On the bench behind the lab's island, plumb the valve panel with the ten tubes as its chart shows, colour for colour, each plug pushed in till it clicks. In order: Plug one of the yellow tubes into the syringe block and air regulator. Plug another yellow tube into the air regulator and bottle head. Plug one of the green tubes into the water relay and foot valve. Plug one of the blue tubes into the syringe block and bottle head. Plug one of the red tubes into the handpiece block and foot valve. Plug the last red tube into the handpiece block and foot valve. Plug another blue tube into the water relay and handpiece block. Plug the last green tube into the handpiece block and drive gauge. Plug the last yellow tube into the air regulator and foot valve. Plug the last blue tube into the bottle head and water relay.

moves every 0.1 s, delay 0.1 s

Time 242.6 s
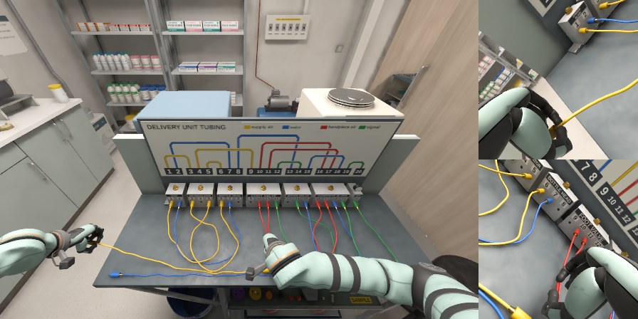C538 R521639316500600500498500600006t515526590i515553591m505536562e596599283 L385637321500600500493500400000t515469590i516455591m505463553e366558235 E500538

hold
hold
hold
R502499499 L502498499
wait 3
R502493492501498500500
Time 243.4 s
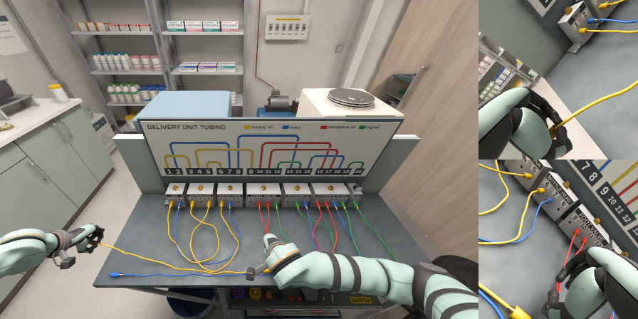C538 R522639316500600500498500600006t515526590i515553591m505536562e597599283 L385637321500600500493500400000t515469590i516455591m505463553e366559235 E500538

R502489485501496500500
R502496482500496500500
R502506483500496500500
R502506489
hold
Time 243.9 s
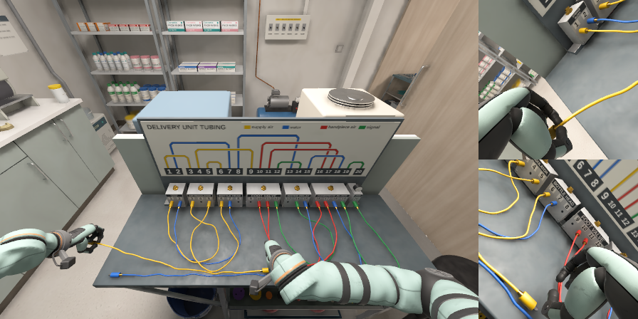C538 R522639309500600501492499600006t515526590i515553591m505536562e599599280 L385637321500600500493500400000t515469590i516455591m505463553e366559235 E500538

L501498499
hold
hold
hold
R496506499
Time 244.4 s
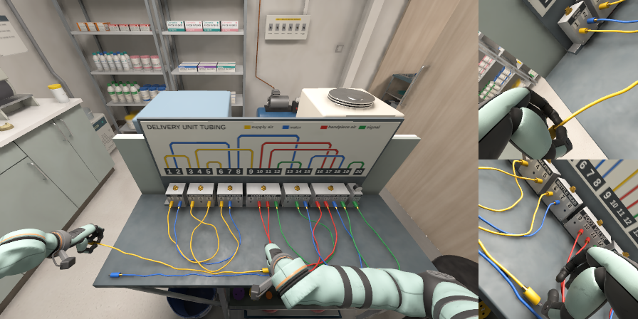C538 R522639309500600500492500600006t515526590i515553591m505536562e599599279 L385637320500600500493500400000t515469590i516455591m505463553e366559234 E500538

R491514499
R489520500e490505503
R489522500500500501500e490504504
R494520500
R499516499
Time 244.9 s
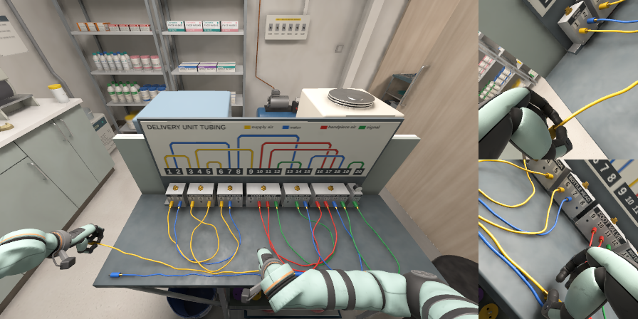C538 R517649309500600500492500600006t515526590i515553591m505536562e595602280 L385637320500600500493500400000t515469590i516454591m505463553e366559235 E500538

R502508499
hold
hold
L501498499
Rt500502500i500497500
Rt500504500i500495500
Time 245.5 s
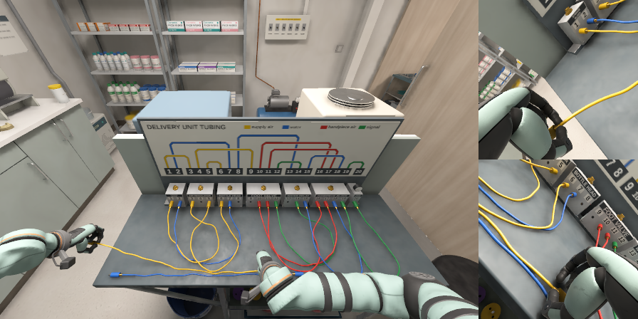C538 R517653309500600500492500600006t515526590i515553591m505536562e594603280 L385637320500600500493500400000t515469590i516454591m505463553e366558235 E500538

hold
Rt500503500i501495500
R501499499t500503500i501495500
Rt500503500i501495500
Rt500503500i500496500
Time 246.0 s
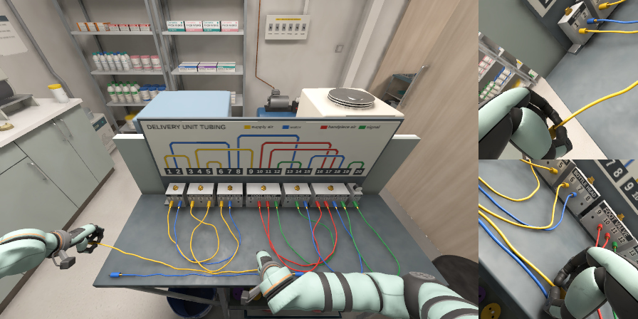C538 R517653309500600500492500600000t515530591i516546592m505536562e594603280 L385637320500600500493500400000t515469590i516454591m505463553e366558235 E500538

Rt500500499i500499499
Rt501503497i501497497m500500498
Rt501505496i501495496m500500497
hold
Rm500500497
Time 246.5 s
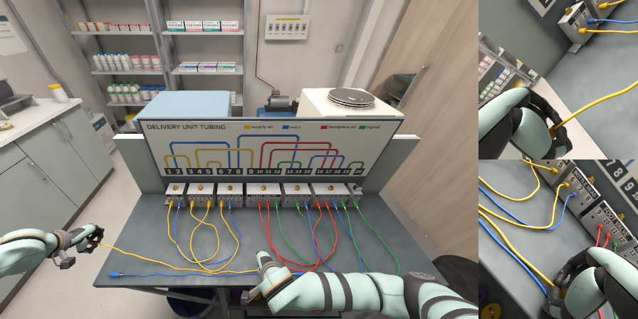C538 R517653309500600500492500600000t515530590i516545591m505536560e594603280 L385637320500600500493500400000t515469590i516454591m505463553e366558235 E500538

Rm500500497
hold
R500497499m500500497 L502498500500501500500
R499490499 L504497507500502500500
R498481501500499500500 L507496515500504500500
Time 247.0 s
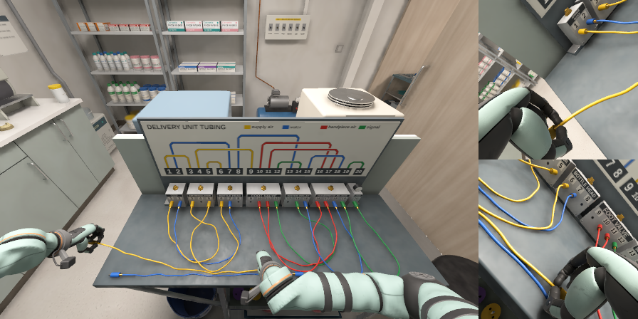C538 R517652309500600500492500600000t515530590i516545591m506536556e594603280 L385637321500600500492500400000t515469590i516454591m505463553e366558235 E500538

R501477515500497500500m500500498e503488514 L511495525500506500500
R506478532500495500500e508475524 L515493535500508500500
R510480543500493500500 L518492540500510500500
R513482548500492500500 L520492541500511500500
R514483549500491500500i501495497m500501499 L524494534500513500500
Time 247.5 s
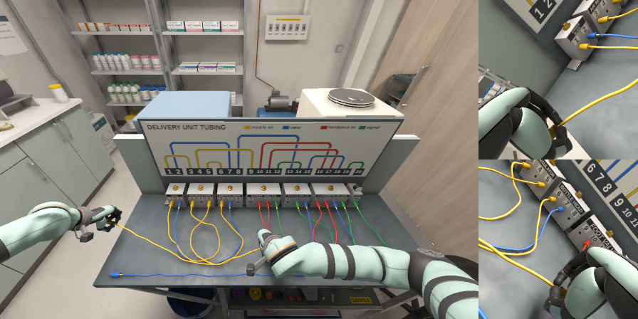C538 R519641324500600500483500599000t515531590i516545591m506536554e597594288 L392634339500600499477499403000t515469590i516454591m505463553e368565248 E500538

R513483548500491500500 L528495525501515500500
R511484545500489501500e506470517 L530497513501515500500
R508486540500487501500e504472515 L530498504501515500500
R503491526501485500500 L530499501500516500500
R498496512501483500500 L530500500500516500500
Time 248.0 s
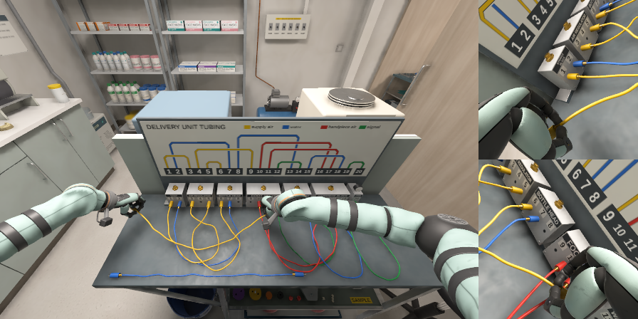C538 R524633349500600499462500592000t515531590i516545591m506537553e600577297 L407633349500600500451500413000t515469590i516454591m505463553e373572261 E500538

R494499504500481501500 L530501499500516500500
R493500500500481501500 L531500500500516500500
R493501499500482500500 L531500500500516499500
R493502499500482500500 L530501500500516499500
R493501500501482500500 L530500500500516500500
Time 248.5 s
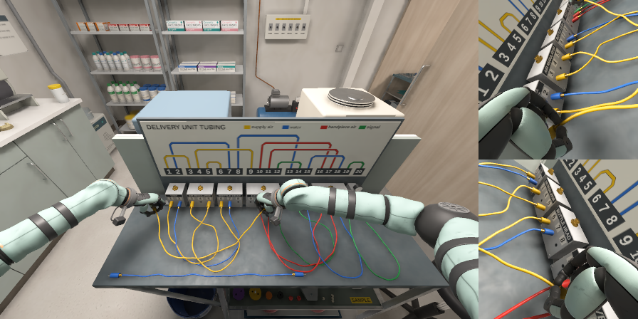C538 R520634351500600500432500574000t515531590i516545591m506537553e600572300 L424635349500600500426500433000t515469590i516454591m505463553e378577268 E500538

R493501500500482500500 L530500500500516500500
R493501499500482500500 L530501500500515500500
R493500500500481500500 L530500500500515500500
R493501500500481500500 L530500499500516500500
R493501499500482501500 L531500499500516500500
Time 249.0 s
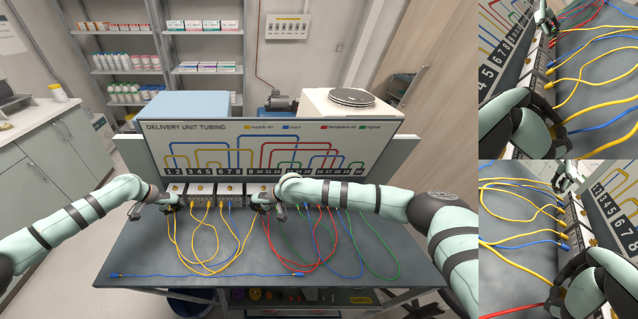C538 R516635351500600500411500545000t515531590i516545591m506537553e596567304 L441636350500600500409500458000t515469590i516454591m505463553e386581277 E500538

R493501499500482500500 L531500500500516500500
R493500499500481500500 L530501500500516499500
R493501500500482500500 L529502501500515499500
R493503501500483500500 L526504502500514500500
R495508504501488500500 L516508504501509501500
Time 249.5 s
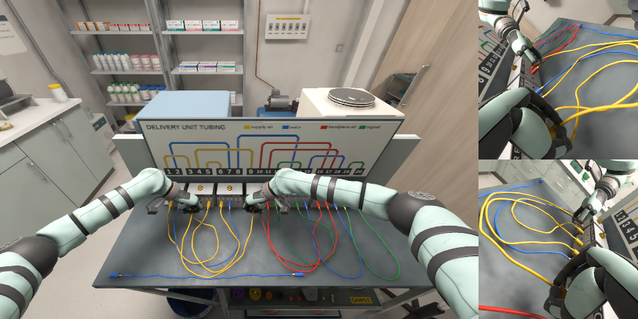C538 R511637352500600499401500512000t515531590i516545591m506537553e589571307 L457638351500600499401500487000t515469590i516454591m505463553e397584287 E500538

R498513506501494500500 L508511506
R499509504 L503507504500501500500
hold
hold
R501498498
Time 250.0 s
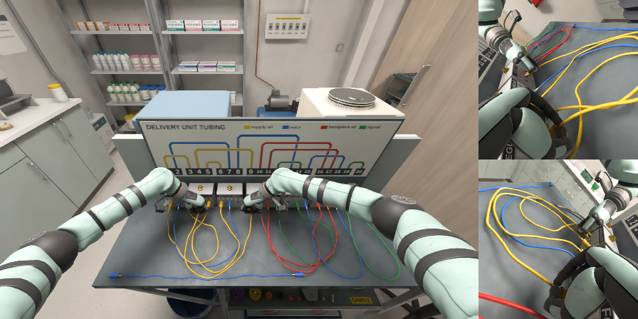C538 R510641354500600500400500504000t515531590i516545591m506537553e583575307 L460642353500600500400500494000t515469590i516454591m505463553e403586291 E500538

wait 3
L500499499
hold
L500498499
hold
hold
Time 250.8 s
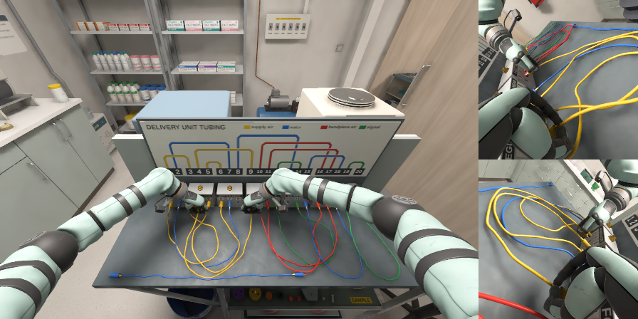C538 R510641354500600500400500504000t515531590i516545591m506537553e583575307 L460642353500600500400500494000t515469590i516454591m505463553e403586291 E500538

R500500500497499500500 L500499499
R499502500494499500500 L499500499
R499503500493499500500 L499501500
R499502500494498500500 L499500500
hold
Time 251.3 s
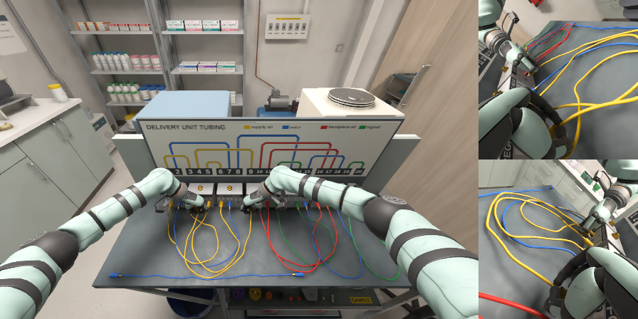C538 R510643354500600491400500502000t515531590i516545591m506537553e579576308 L460642354500600500400500493000t515469590i516454591m505463553e404587291 E500538

R500499499
hold
hold
R501498500 L500499500
R501498501 L501499502501500500500
R500499502 L501498503
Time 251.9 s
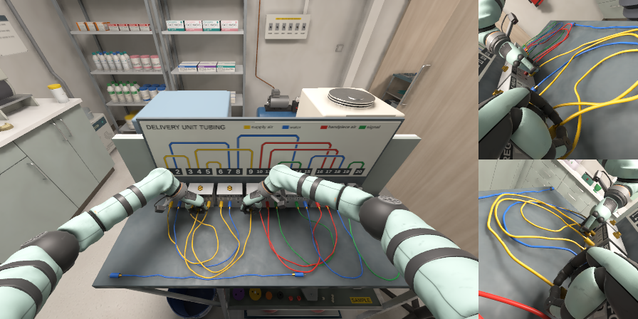C538 R510643354500599490400500501000t515531590i516545591m506537553e577577308 L460643354500600500400500493000t515469590i516454591m505463553e404587291 E500538

R500499502 L500498502
R500498502 L500499502
R500498503 L500499503
R501498503 L500498503
R501498503500501499500 L501498503
